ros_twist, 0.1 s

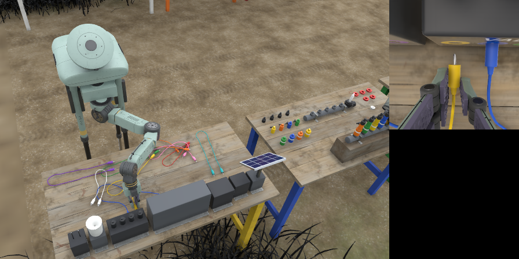R 847 8 882, 21 0 -98, 3 -100 0, 14. Base. Camera 1785 -180 2399, -62 33 -71, 40 91 7

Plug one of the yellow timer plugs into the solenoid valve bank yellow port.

twist: {linear: {x: 0.040, y: 0.002, z: -0.002}, angular: {x: -0.01, y: 0.02, z: 0.00}}
gripper: {position: 0.000}
cmd_vel: {linear: {x: 0.000, y: 0.000}, angular: {z: 0.00}}
